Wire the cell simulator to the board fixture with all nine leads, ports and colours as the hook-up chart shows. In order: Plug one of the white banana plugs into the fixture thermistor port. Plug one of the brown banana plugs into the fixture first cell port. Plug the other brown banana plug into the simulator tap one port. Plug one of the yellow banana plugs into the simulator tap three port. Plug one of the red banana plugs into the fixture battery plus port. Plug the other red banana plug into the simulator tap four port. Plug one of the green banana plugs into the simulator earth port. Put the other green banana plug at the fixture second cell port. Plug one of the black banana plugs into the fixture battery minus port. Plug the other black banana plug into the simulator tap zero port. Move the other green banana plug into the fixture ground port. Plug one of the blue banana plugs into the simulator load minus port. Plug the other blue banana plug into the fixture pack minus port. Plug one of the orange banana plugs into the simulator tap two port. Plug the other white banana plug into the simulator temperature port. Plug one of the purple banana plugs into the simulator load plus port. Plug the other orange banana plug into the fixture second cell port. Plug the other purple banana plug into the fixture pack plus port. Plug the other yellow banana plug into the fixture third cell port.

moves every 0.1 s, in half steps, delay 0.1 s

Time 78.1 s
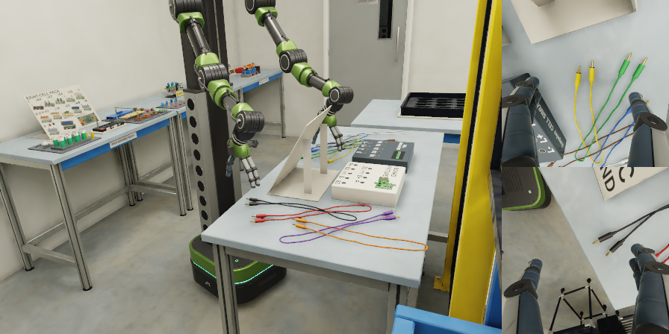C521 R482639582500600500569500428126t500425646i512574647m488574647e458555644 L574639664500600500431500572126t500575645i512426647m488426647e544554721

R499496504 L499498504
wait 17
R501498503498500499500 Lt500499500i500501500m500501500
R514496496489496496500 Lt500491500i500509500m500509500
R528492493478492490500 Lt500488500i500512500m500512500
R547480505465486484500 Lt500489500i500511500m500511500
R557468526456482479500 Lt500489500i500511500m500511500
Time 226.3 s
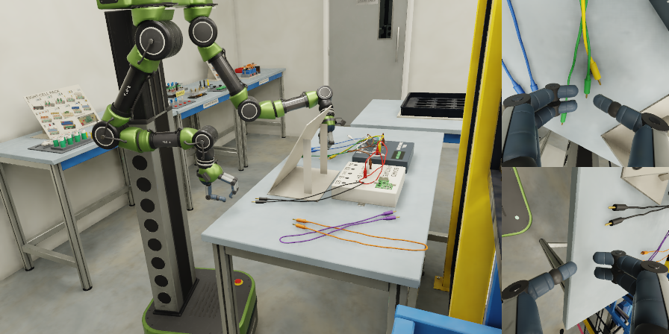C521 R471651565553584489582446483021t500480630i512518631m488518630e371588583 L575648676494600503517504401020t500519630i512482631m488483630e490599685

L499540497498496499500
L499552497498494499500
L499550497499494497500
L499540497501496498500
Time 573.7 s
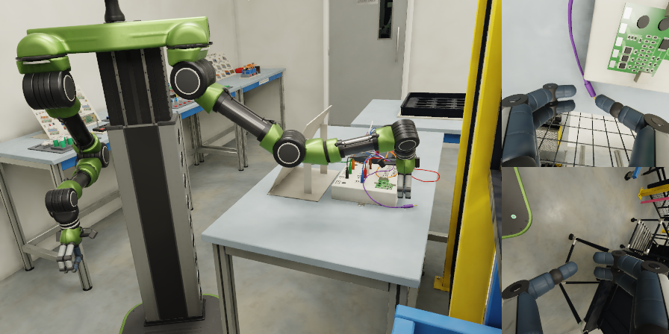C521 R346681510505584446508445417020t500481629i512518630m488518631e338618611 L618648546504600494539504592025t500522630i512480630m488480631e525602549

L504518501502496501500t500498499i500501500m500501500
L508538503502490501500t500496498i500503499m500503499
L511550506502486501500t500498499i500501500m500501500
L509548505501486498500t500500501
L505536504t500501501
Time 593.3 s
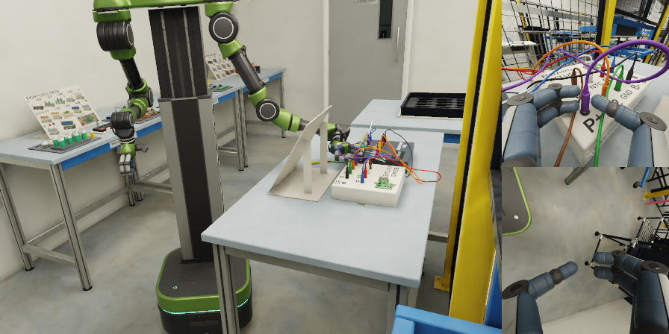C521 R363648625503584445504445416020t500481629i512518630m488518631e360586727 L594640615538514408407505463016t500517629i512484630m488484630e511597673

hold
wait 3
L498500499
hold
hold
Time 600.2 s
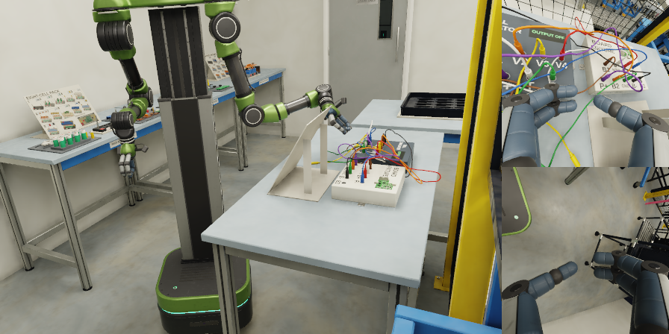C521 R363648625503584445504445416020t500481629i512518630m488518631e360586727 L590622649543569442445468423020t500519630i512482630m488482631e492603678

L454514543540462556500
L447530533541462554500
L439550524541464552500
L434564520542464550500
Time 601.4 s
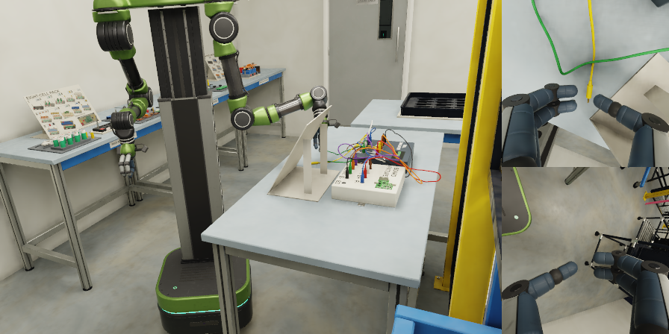C521 R363649625503584445504445416020t500481629i512518630m488518631e360586727 L565646662495600504505504400020t500519630i512482630m488482631e483605674

hold
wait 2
L489528494t500499500
L479556488500498500500i500501500
L471570486
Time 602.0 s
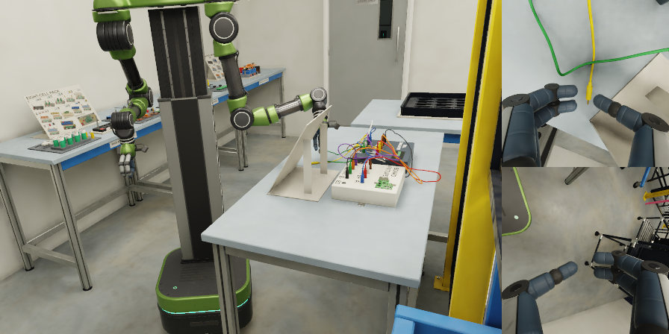C521 R363648625503584445504445416020t500481629i512518630m488518631e360586727 L565648661495600503505504400020t500519630i512482630m488482631e482605674

L472558488500498500500
L481542494
L491532497
L496526499
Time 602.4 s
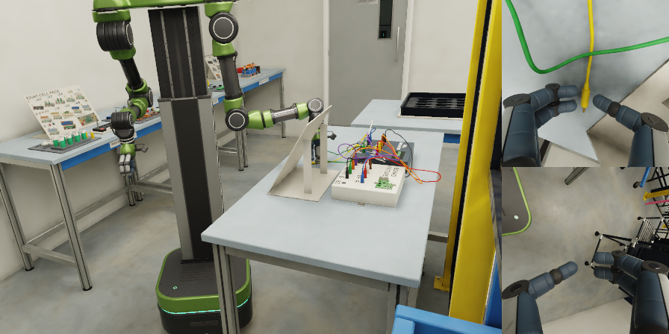C521 R363649625503584445504445416020t500481629i512518630m488518631e360586727 L561658659494600504506504400019t500518630i512482630m488482631e477605674

L500520500
L498514499
Lt500501501
Lt500502502
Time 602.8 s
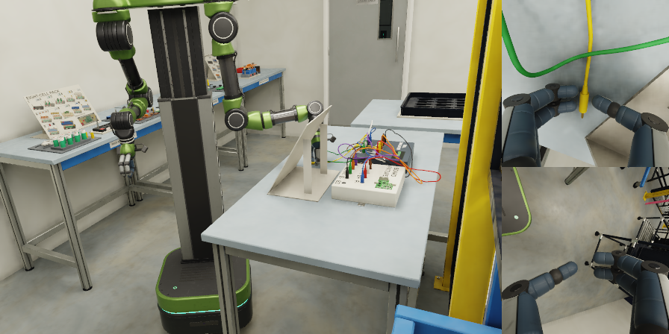C521 R363649625503584445503445416020t500481629i512518630m488518631e360586727 L561660659495600503506503400018t500517628i512482630m488482631e476605674

Lt500503502
Lt500503503
Lt500499502i500504500m500504500
Lt500498502i500505500m500505500
Lt500497502m500505500
Lt500497502i500505500m500505500
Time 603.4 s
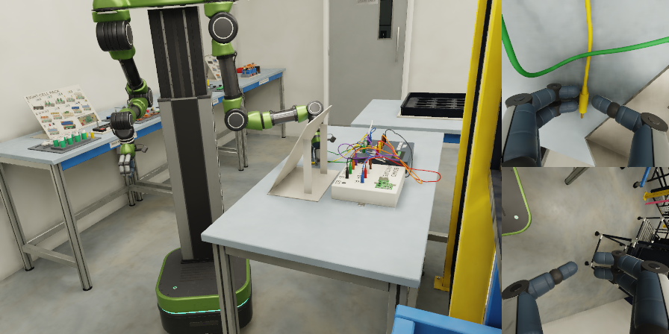C521 R363649625503584445503445416020t500481629i512518630m488518631e360586727 L561661659495600503506503400014t500516628i512485630m488485631e476605674

Lt500498502i500505500m500505500
Lt500503502i500502500m500502500
Lt500499500i500501499m500502498
Lt500496498i500503498m500504497
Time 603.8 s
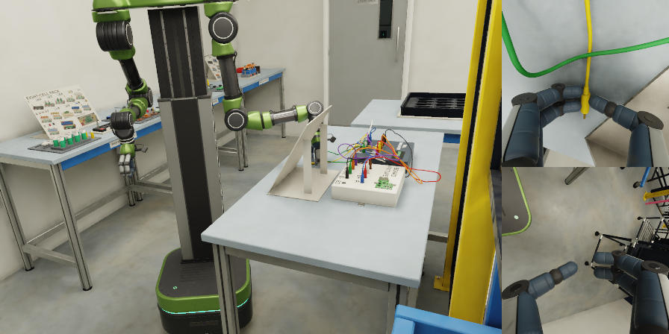C521 R363649625503584445503445416020t500481629i512518630m488518631e360586727 L561661659495600503506503400007t500513628i512489631m488488631e476605674

Lt500493496i500505497m500505496
Lt500494497m500505497
hold
Lt500495499
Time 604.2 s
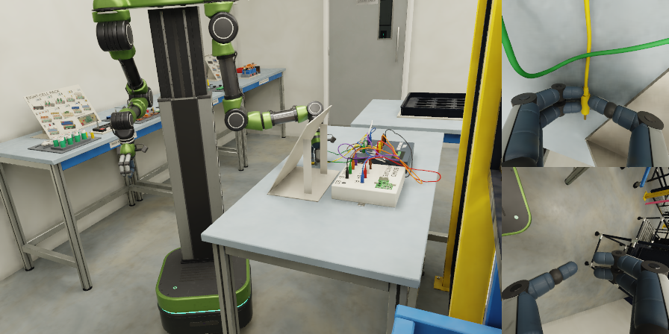C521 R363649625503584445504445416020t500481629i512518630m488518631e360586727 L561661659495600503506504400005t500512626i512489629m488489630e476605674

hold
hold
L499496502
L499484502
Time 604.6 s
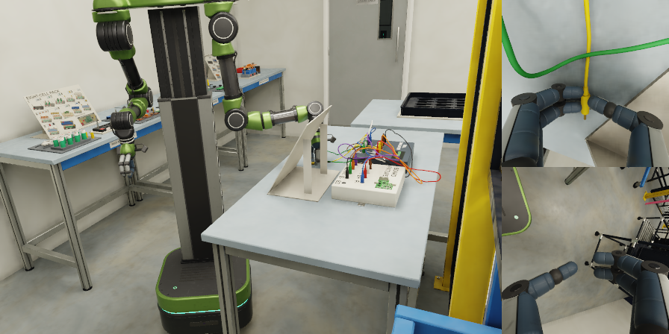C521 R363649625503584445503445416020t500481629i512518630m488518631e360586727 L561661659495600503506504400005t500511626i512489629m488489630e476605674

L505468504
L511452506m500505498
L524436504497494501500t500497499i500504499m500504499
L534424501495486503500
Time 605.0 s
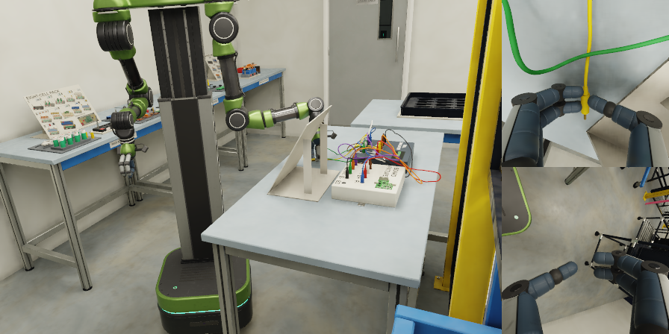C521 R363648625503584445504445416020t500481629i512518630m488518631e360586727 L562655660495600503506504400005t500511627i512489630m488489630e477605674

L542422493489472507500
L547426486482462509500t500496498
L551428481480456508500
L556426479481456506500
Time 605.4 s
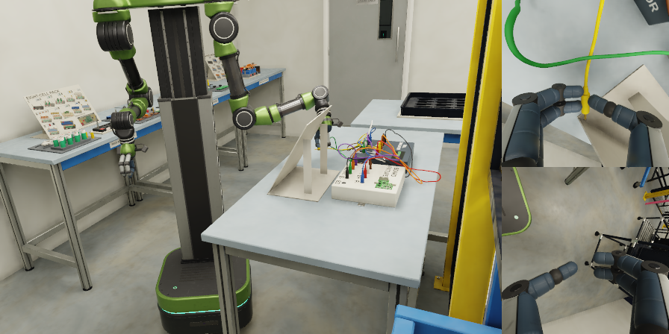C521 R363648625503584445504445416020t500481629i512518630m488518631e360586727 L569643658491599495523497403006t500512628i512489630m488489631e485604674

L556424477482460502500
L555426474483464501500
L551428473484468499500
L549428472484470497500
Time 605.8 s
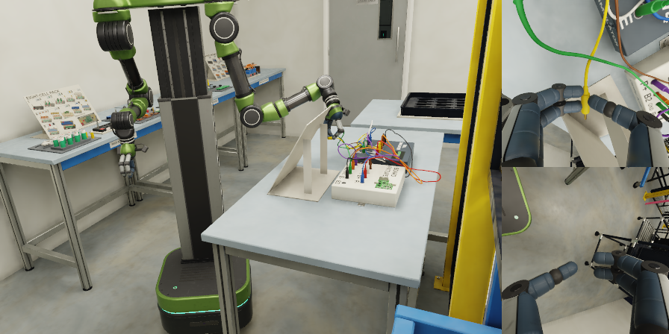C521 R363648625503584445504445416020t500481629i512518630m488518631e360586727 L579630654492598482545488412006t500512628i512489630m488489631e493603675

L546426476482470498500
L544426477479468499500
L543430479475466504500
L545436479470466507500
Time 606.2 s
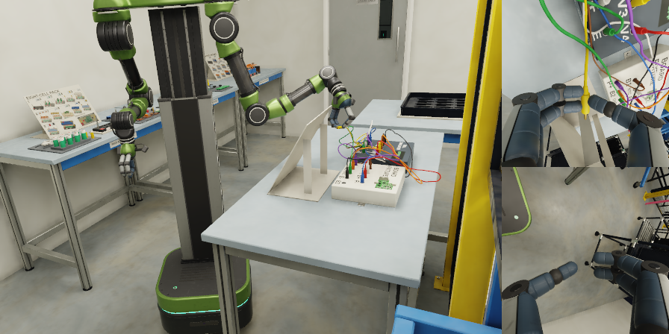C521 R363648625503584445504445416020t500481629i512518630m488518631e360586727 L588617649497595470561478423006t500512628i512489630m488489630e499601675

L555440476468464508500
L563444471467464510500t500495497i500505497
L569452464466466512500t500494497m500505498
L569462464469468511500t500493496i500506496
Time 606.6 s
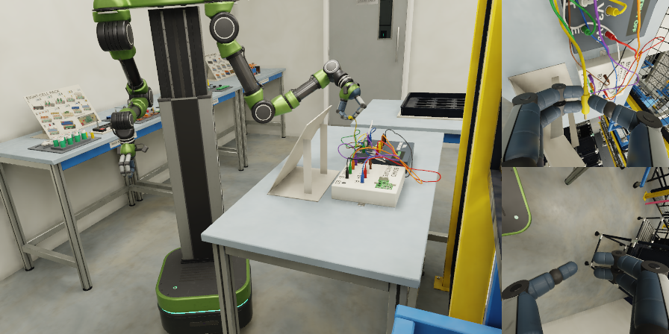C521 R363648625503584445504445416020t500481629i512518630m488518631e360586727 L598607645499588453577470443005t500512628i512489630m488489630e505599676

L557474469476476509500m500506497
L539482477484482505500t500493496
L519490487t500494497i500505497m500505497
Lt500496498i500504498m500504498
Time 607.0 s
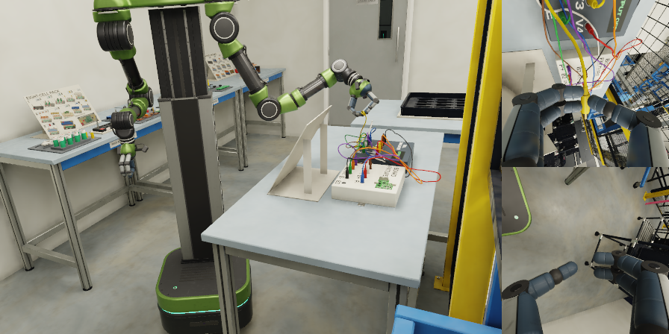C521 R363648625503584445504445416020t500481629i512518630m488518631e360586727 L607603639502581441585468459005t500511627i512489630m488489631e511596676

hold
L498498499
hold
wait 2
B503499500
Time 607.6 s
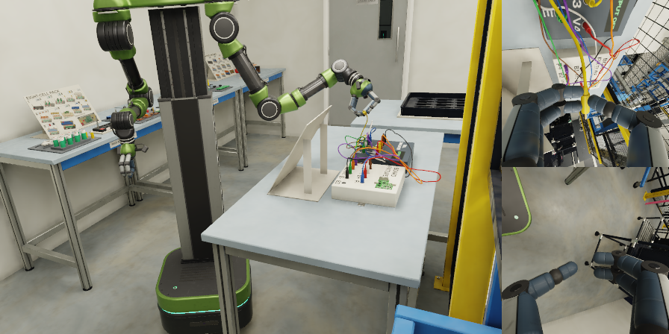C521 R363648625503584445504445416020t500481629i512518630m488518631e360586727 L608602639503580440585467460005t500511628i512489630m488489631e512596675

B510495500
B521489500
B531484499
B541479499
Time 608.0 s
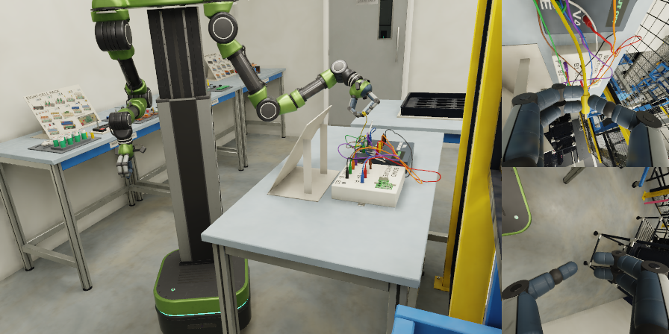C521 R361648620502583445504445417020t500481629i512518630m488518631e358586723 L606602635503580440586467460005t500511628i512489630m488489631e510596671

B549475499
B555472499
B558470499
B559469499
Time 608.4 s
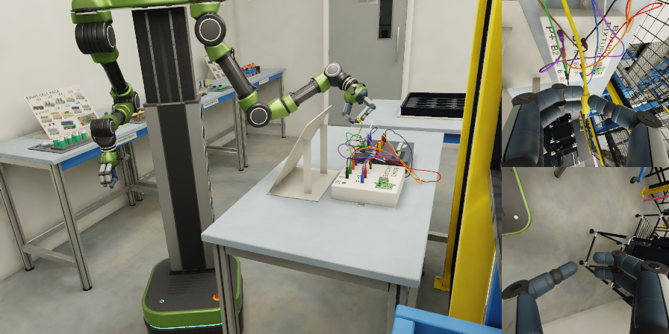C521 R350649598502584445503445416020t500481629i512518630m488518631e349586702 L595602611503580440585467459005t500511628i512489630m488489631e500596651

B558470499
B555471499
B551474500
B544477500
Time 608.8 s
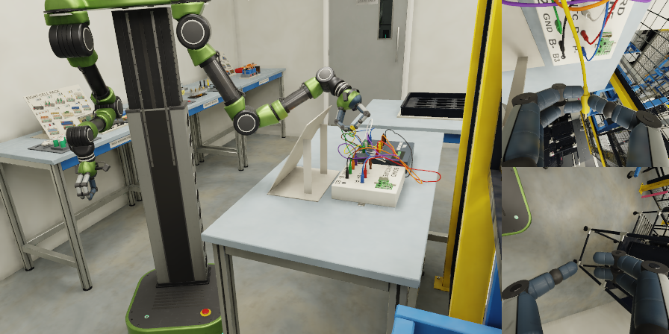C521 R338649573502584445503445416020t500481629i512518630m488518631e337586678 L583602586503580441585467459005t500511628i512489630m488489631e489596626

B535482499
B525487499
B514493500
hold
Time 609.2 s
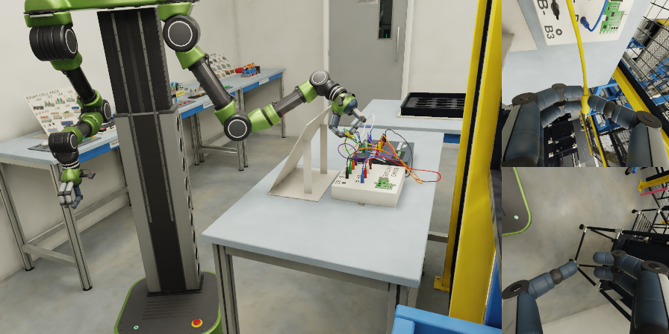C521 R331649559502584446503446416020t500481629i512518630m488518631e329586662 L576602571503581441585467459005t500511628i512489630m488489631e481596610

hold
hold
hold
hold
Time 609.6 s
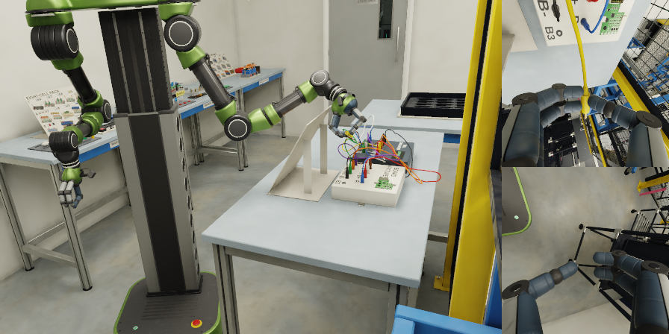C521 R332648560502584445503445416020t500481629i512518630m488518631e329586661 L577602573502580440585467459005t500511628i512489630m488489631e480596609

hold
hold
hold
hold
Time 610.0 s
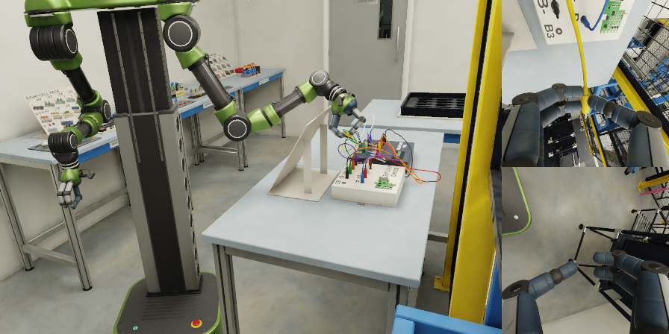C521 R331649559502584445503445416020t500481629i512518630m488518631e329586661 L576602571502580440585467459005t500511628i512489630m488489631e480596609

hold
hold
hold
L494500494505500497500
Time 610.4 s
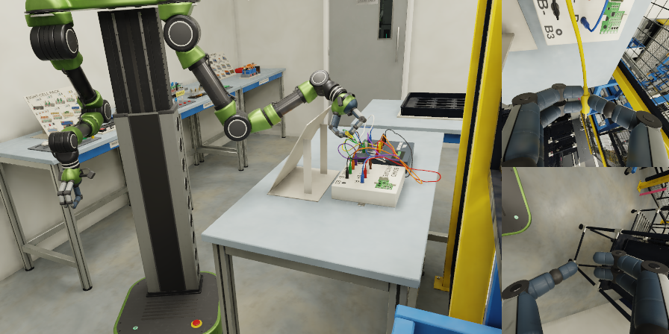C521 R332648560502584445503445416020t500481629i512518630m488518631e329586661 L577602572502580440585467459005t500511628i512489630m488489631e480596609

L492504487510500497500
L484510471520500492500
L478514459527500490500
L471514448527502488500
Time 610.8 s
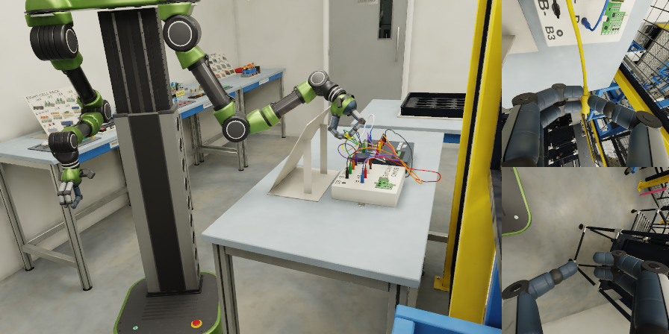C521 R332648560502584445503445416020t500481629i512518630m488518631e329586661 L575604569505584446584468457005t500511628i512489630m488489631e479597608

L468514445525504489500
L468514445522506491500
L470514445520508492500
L473514442520508492500
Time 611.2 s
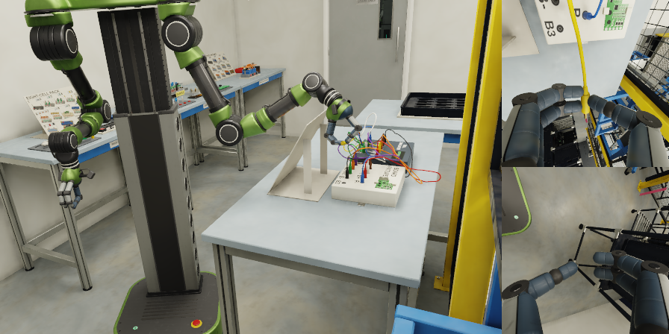C521 R331649560502584445503445416020t500481629i512518630m488518631e329586661 L570607560509591460581470450005t500511628i512489630m488489631e475599603

L476512441520508490500
L476510439519506487500
L479510442520504486500
L488514460527500484500
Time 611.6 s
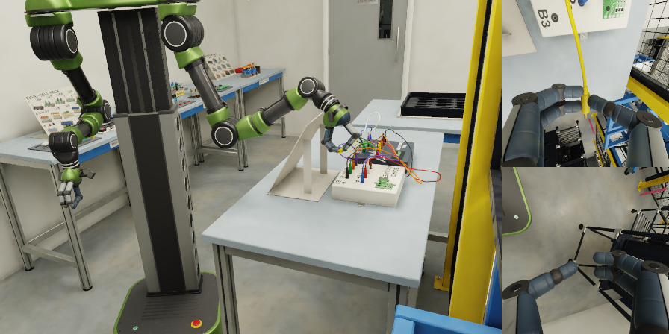C521 R332648560502584445503445416020t500481629i512518630m488518631e329586661 L567609550513595470577471443005t500511628i512489630m488489631e472599599

L498518480533496484500t500495497
L505516497537494483500t500494497i500505498m500505498
L506510506537494485500t500493495i500506497m500506497
L505502510530494487500
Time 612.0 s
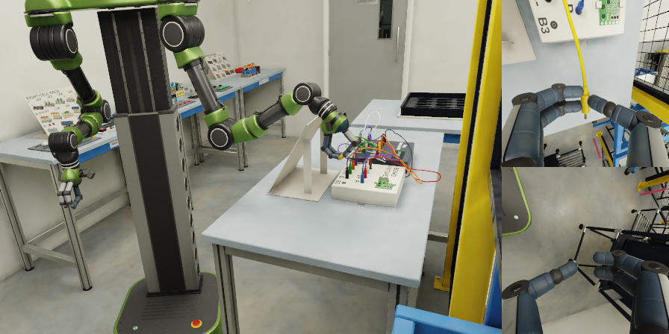C521 R331649559502584445503445416020t500481629i512518630m488518631e329586661 L567612547522597489576476440005t500511628i512489630m488489631e470600595

L503500510520496490500t500493496i500507497
L500498506512498496500
hold
hold
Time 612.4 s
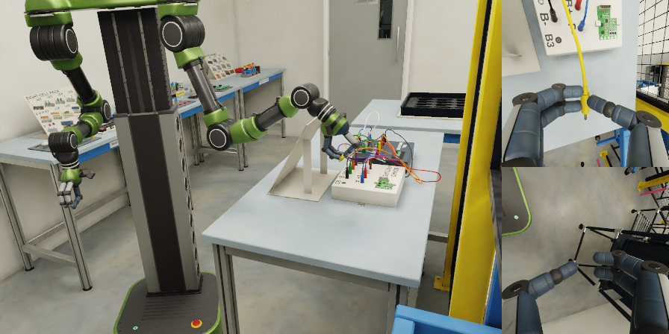C521 R331649559502584445503445416020t500481629i512518630m488518631e329586661 L568613549527596501576479438004t500511627i512489631m488489631e469600593

hold
Lt500496498i500505497m500504498
hold
hold
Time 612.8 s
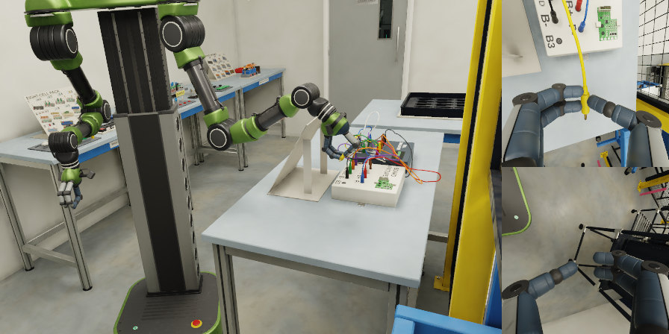C521 R331649559502584445503445416020t500481629i512518630m488518631e329586661 L568613549527596502576480438005t500511627i512489631m488489631e469600593

L497500501
hold
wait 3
R497502501 L497496501
R497508501e500508500 Le503508499
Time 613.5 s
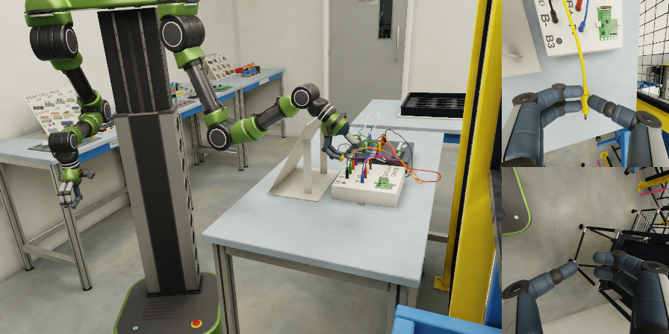C521 R331649559502584445503445416020t500481629i512518630m488518631e329586661 L568613549527596502576480438005t500511627i512489631m488489631e469600593

R497514501e500516500 Le505514497
R498522499e498524499 Le508520496
R498526499e498528499 Le510524495
R498534499e500534500 Le513528494
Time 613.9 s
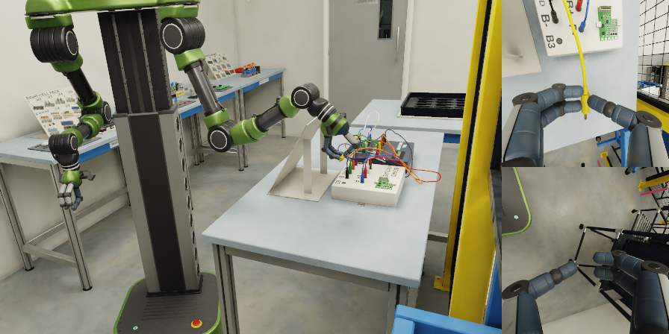C521 R331651560502584445503445416020t500481629i512518630m488518631e329588661 L568613549527596502576480438005t500511627i512489631m488489631e470601593

R497538501e500538500 Le516532491
R499542502e500544500 Le520536490
R499546502e500548500 Le521538488
R499550502e500550500 Le523540489
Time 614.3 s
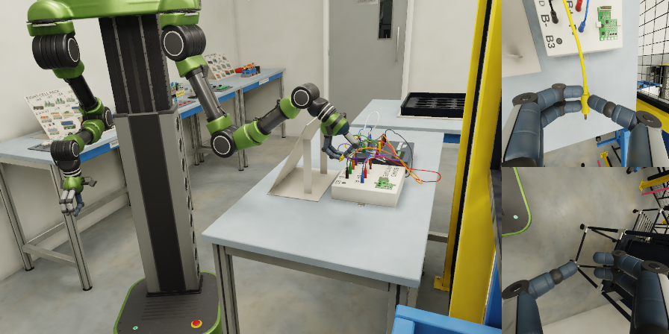C521 R331657559502584445503445416020t500481629i512518630m488518631e329594661 L568613549527596502576480438005t500511627i512489631m488489631e473607591

R497552501e500552500 Le525538487
R497554501e500552500 Le525538487
R498554499e500552500 Le525538487
R498554499e500552500 Le525536487
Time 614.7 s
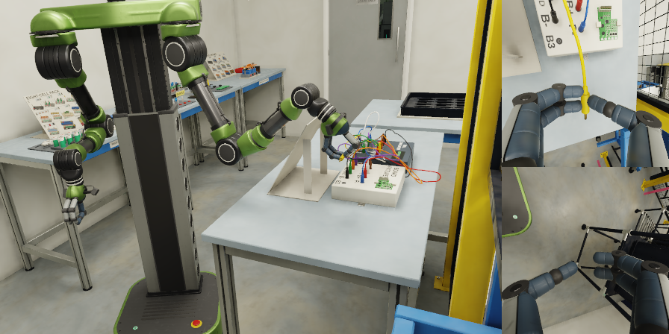C521 R331666560502584445503445416020t500481629i512518630m488518631e329603661 L568613549527596502576480438005t500511627i512489631m488489631e477613589

R498552499e500552500 Le526536486
R497550501e500552500 Le528536486
R497546501e500552500 Le528534486
R497542501e500546500 Le525530487
